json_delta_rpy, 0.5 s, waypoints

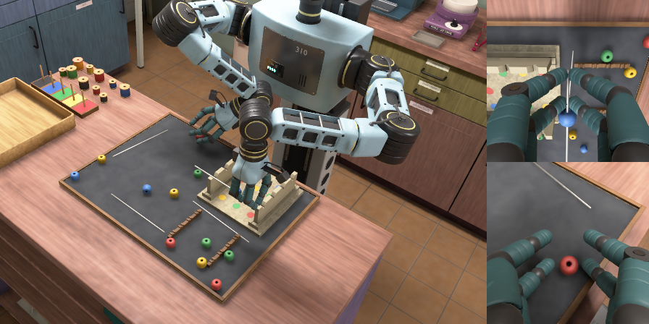R 317 -158 42, 51 -61 -61, -76 -64 0, 32, tips 19 -24 131, 19 24 131, -19 24 131, -19 -24 131. L 515 173 143, 0 5 -100, 100 0 0, 0, tips 19 8 131, 19 -8 131, -19 -8 131, -19 8 131. Base. Camera 1174 576 949, -62 -41 -67, -61 79 8

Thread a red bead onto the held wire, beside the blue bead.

{"right": {"position": {"x": -0.2, "y": 0.1, "z": -2.3}, "rotation": {"roll": 0.1, "pitch": 0.1, "yaw": 0.0}, "grip": 0.28, "index": {"index_x": 0.0, "index_y": 0.1, "index_z": -0.1}, "middle": {"middle_x": 0.0, "middle_y": -0.3, "middle_z": -0.1}, "ring": {"ring_x": 0.0, "ring_y": -0.3, "ring_z": 0.1}}, "left": {"position": {"x": -0.2, "y": -0.2, "z": -0.1}, "thumb": {"thumb_x": 0.0, "thumb_y": -3.4, "thumb_z": -1.6}, "index": {"index_x": 0.0, "index_y": 5.1, "index_z": -2.1}, "middle": {"middle_x": 0.0, "middle_y": 5.7, "middle_z": -2.5}, "ring": {"ring_x": 0.0, "ring_y": -5.8, "ring_z": -2.7}}}
